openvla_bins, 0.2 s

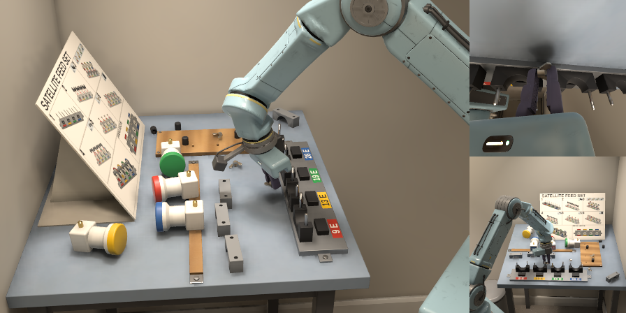R 76 47 1227, 27 78 56, -45 -41 79, 13. Base. Camera 692, -1 -87 -49

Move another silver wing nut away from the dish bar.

120 124 134 121 61 103 0 128 128 128
